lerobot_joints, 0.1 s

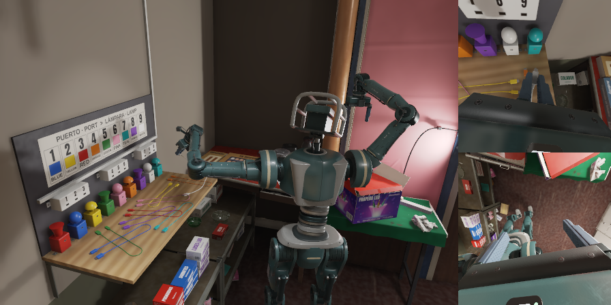R joints 2 143 34 90 -31 111 -151, 303 -285 415, 0 0 -100, 0 -100 0, 110. L joints 110 93 -91 92 57 -83 49, 420 675 189, 39 55 -74, 81 -59 -1, 12. Torso joints 497. Base. Camera -1283 421 827, 94 -2 -35, -2 -100 0
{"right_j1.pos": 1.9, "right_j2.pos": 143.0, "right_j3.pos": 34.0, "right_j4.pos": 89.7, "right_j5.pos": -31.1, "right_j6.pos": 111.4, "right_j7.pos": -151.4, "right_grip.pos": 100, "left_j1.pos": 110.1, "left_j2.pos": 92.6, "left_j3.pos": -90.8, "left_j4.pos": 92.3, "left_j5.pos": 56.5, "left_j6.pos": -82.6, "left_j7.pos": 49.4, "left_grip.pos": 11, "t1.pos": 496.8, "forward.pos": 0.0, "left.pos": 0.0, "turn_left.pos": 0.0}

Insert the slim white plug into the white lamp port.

{"right_j1.pos": 1.9, "right_j2.pos": 143.0, "right_j3.pos": 34.0, "right_j4.pos": 89.7, "right_j5.pos": -31.1, "right_j6.pos": 111.5, "right_j7.pos": -151.4, "right_grip.pos": 100, "left_j1.pos": 105.6, "left_j2.pos": 91.7, "left_j3.pos": -93.3, "left_j4.pos": 84.7, "left_j5.pos": 58.6, "left_j6.pos": -78.6, "left_j7.pos": 51.6, "left_grip.pos": 0, "t1.pos": 496.8, "forward.pos": 0.0, "left.pos": 0.0, "turn_left.pos": 0.0}
